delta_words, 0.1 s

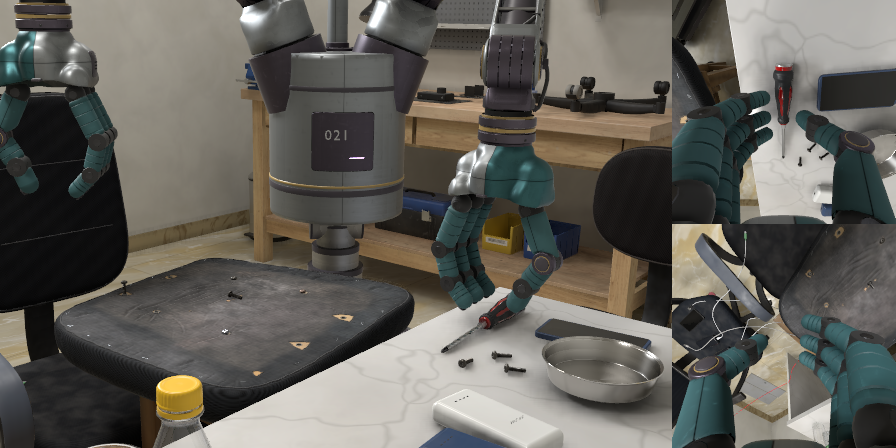R -452 256 1294, 0 100 0, 100 0 8, 56, tips 0 -43 232, 37 41 235, 0 41 235, -37 41 235. L 254 405 1189, 0 100 0, 77 0 -64, 42, tips 0 36 231, 37 -35 234, 0 -35 234, -37 -34 234. Camera 461, 0 25 97, 100 -1 0

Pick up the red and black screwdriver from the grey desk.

R right 0 tipaway 0 open 1t500500500i500501500m500501500r500501500 L down 6 open 2t500502501i500500501m500500501r500498501
